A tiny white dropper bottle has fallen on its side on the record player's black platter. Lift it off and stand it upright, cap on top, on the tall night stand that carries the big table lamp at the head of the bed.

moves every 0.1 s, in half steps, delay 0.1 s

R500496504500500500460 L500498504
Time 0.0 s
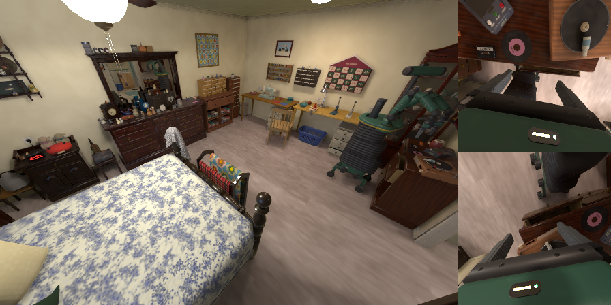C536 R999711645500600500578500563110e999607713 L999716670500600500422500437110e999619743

R506502498498498498460
R516510490496496496460
R532522476492494492467
R551532463488490488500
R565544453486486484500
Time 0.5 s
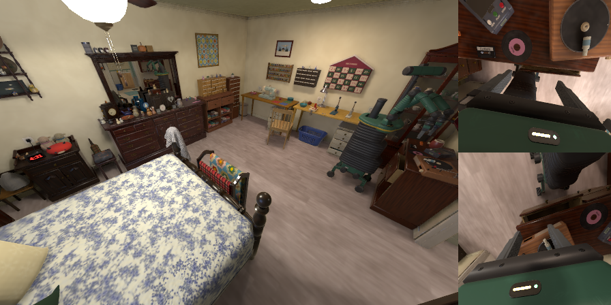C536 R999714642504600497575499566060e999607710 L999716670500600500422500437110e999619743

R575552445484484482500
R579554439480482480500
R581554437480482480500
R577556439480482480500
R577560443480484480500
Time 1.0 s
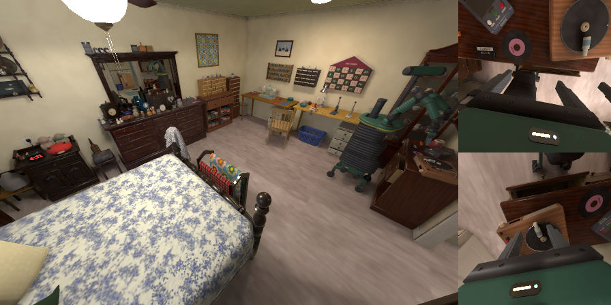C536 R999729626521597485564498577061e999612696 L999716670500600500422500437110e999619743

R571566447482486482500
R567572451486488484500
R559574459488490488500
R548572469492494490500
R534558478
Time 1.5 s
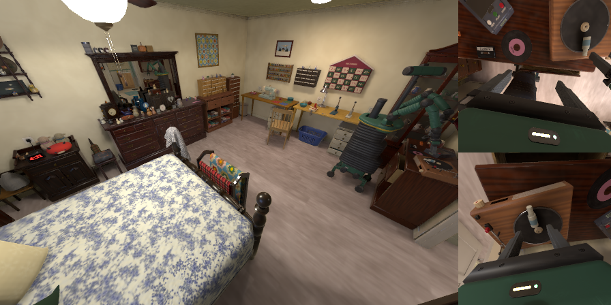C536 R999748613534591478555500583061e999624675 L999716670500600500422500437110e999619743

R520540488496498496500 L500496504
R510520496
R504506502
hold
hold
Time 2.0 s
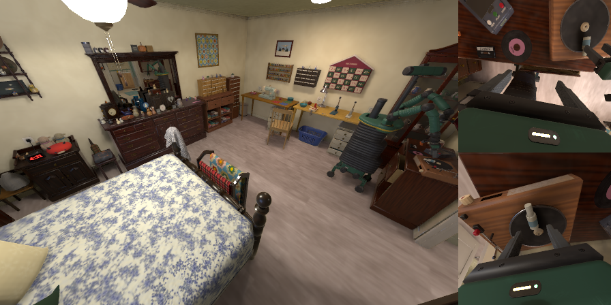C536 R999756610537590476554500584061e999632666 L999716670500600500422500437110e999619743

hold
hold
hold
R500494506
R500492506
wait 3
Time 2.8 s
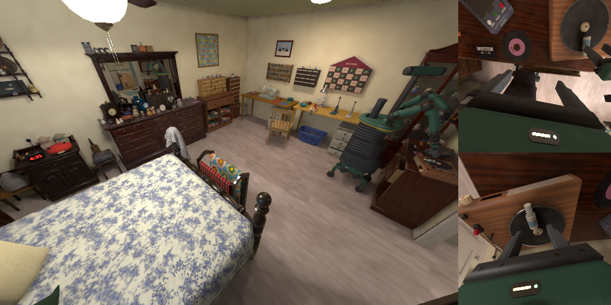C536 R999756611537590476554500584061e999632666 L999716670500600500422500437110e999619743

R504508500
R506520498
R510536494
R512546492
R512548494
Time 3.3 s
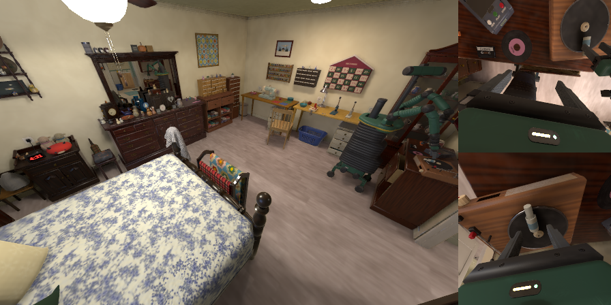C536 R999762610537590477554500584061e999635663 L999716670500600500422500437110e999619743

R510542496
R506532498
R502522502
R502510504
hold
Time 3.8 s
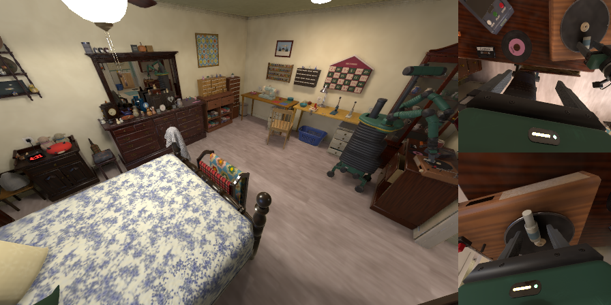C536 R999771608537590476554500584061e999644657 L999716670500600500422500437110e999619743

hold
R500496502
hold
R500500500500500500462
R500506498
R500508498
hold
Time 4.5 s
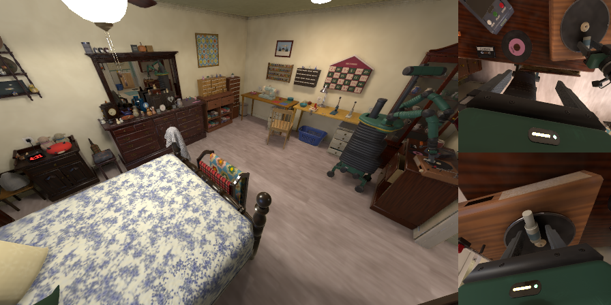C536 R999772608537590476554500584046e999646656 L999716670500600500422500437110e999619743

hold
hold
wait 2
R500482502 L502498508
R502464502 L504498512
R502438510504504500500 L506496518
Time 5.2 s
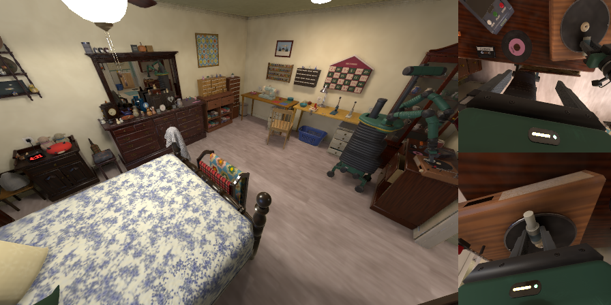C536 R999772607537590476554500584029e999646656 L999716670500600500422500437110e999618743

R504424522510508500500 L506494520
R505436538518514500500 L508496526
R509462554528520498500 L508498530
R511478560532524498500 L512498534
R511482558532524498500 L511498536
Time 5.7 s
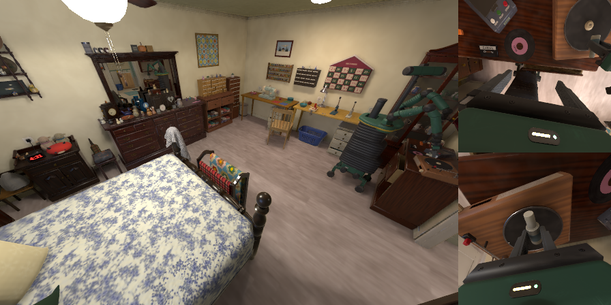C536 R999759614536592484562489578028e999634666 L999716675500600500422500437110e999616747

R511480558532524498500 L513496542
R509478558532524498500 L513496548
R509474558532524498500 L513496550
R511476558532526496500 L515498550
R511476556532526496500 L515498548
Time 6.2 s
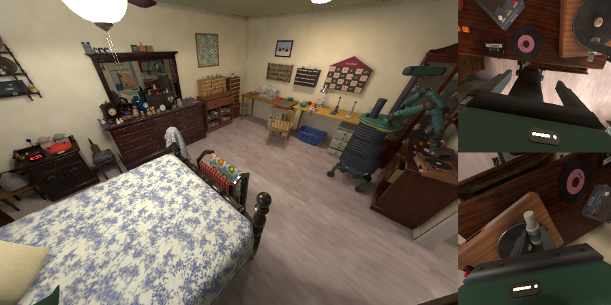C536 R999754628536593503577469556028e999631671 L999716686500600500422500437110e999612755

R511476556532526498500e510494512 L515498550
R511476556532524498500 L515498550
R511476554532524498500 L515498550
R511474552530526498500 L515496550
R511474552530526498500 L515496550
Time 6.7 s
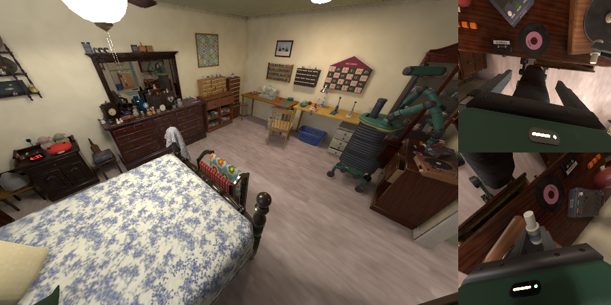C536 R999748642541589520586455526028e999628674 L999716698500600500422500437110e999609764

R511476552532526498500 L515498548
R511476550532526498500 L515498548
R511476550530526498500 L515498548
R511476550530526498500 L515498550
R511476550532526498500 L515498550
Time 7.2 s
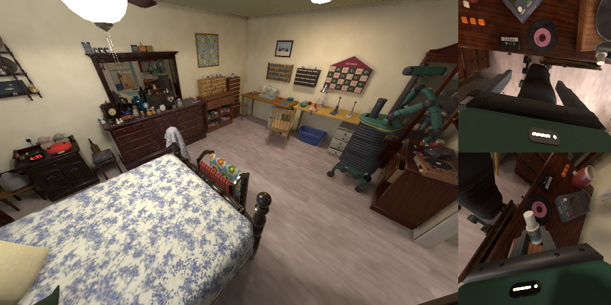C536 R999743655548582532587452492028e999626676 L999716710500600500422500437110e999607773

R511474548532526500500 L515496550
R509474548530524500500 L515496550
R509476548530524500500 L515498548
R511476546532526498500 L513498548
R511476544532526498500 L513498548
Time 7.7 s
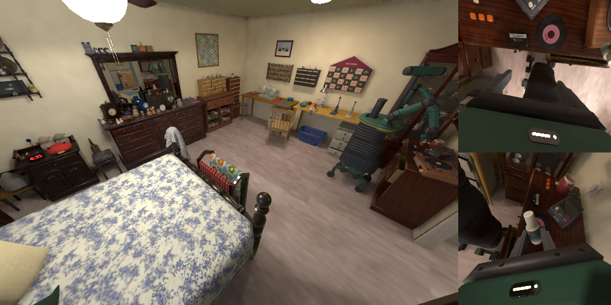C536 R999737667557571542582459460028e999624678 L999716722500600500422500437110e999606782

R511476544532526500500 L515498548
R509476544532526500500 L515498548
R509476544530524500500 L513498544
R509476542530524500500 L511498540
R511476542532524500500 L510498534
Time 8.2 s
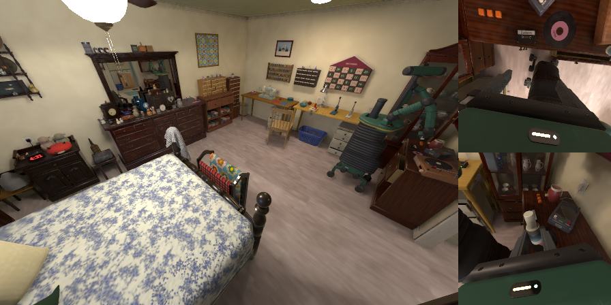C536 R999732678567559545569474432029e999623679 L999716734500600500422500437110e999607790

R511478540532524500500 L508498530
R509480536528522500500 L506498522
R508480532526520500500 L504496518
R504484524520516498500 L504496516
R502490518512510498500 L502498514
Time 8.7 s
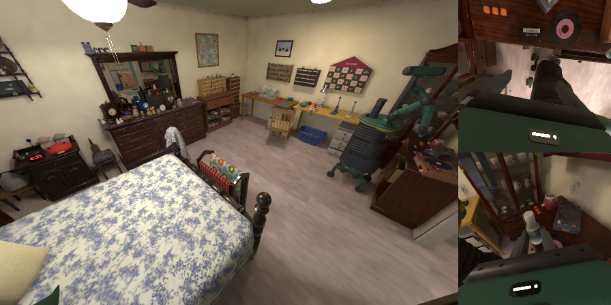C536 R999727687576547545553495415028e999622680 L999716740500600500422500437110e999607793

R500494510
hold
R500498502500500500500
hold
hold
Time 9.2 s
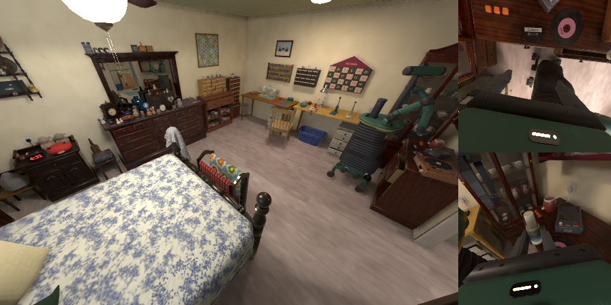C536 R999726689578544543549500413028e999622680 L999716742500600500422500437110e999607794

hold
hold
R496496500 L498494504
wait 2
R498498502
hold
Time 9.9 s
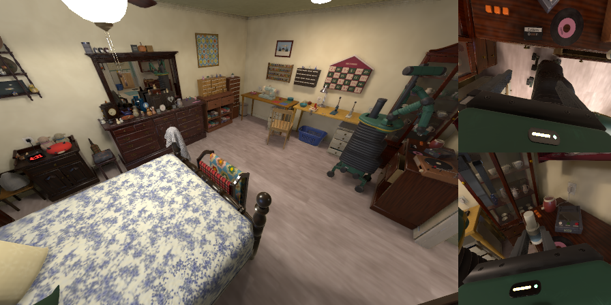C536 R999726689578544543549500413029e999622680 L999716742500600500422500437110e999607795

hold
B499499499
B496496498
B492491495
B487485492
B483480489
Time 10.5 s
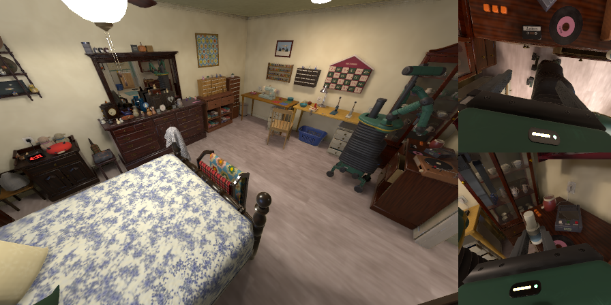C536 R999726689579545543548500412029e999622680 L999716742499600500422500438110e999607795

B478476487
B474472485
B471468482
B468464480
B464461478
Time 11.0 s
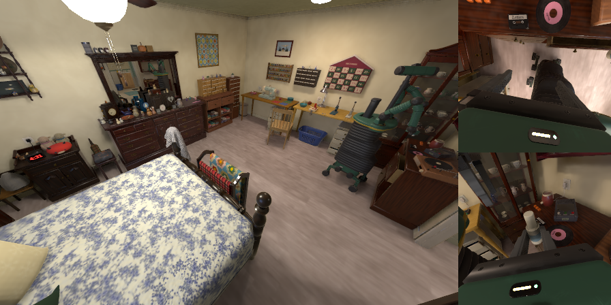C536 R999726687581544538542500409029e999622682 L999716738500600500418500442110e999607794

B461458476
B458455475
B456452474
B454450472
B452449471
